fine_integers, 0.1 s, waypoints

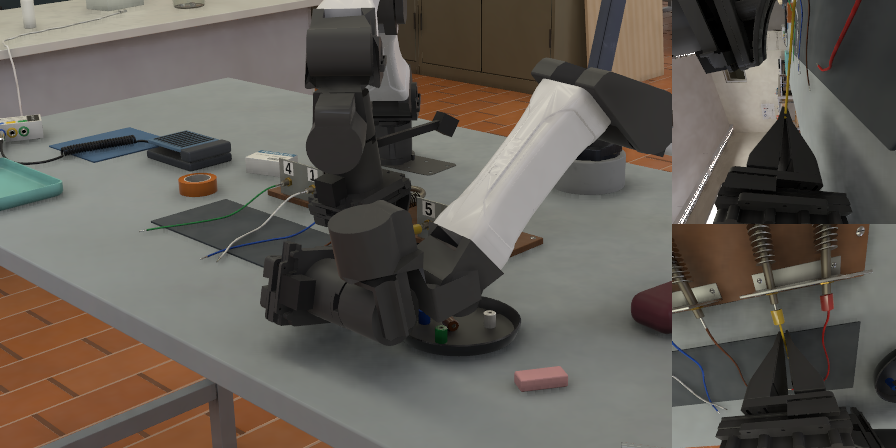R 374 -28 845, -16 3 -99, 8 100 1, 6. L 533 -23 866, -14 -99 -3, 23 0 -97, 1. Camera 1302 758 1293, -68 -65 -33, -68 73 -4
37372,-2803,84468,-1126,-29768,-285,605,53299,-2332,86602,4008,21741,-21451,55

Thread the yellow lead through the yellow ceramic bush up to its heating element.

37379,-2863,84481,-1035,-29813,-231,602,53274,-2272,86496,4119,21767,-21472,0
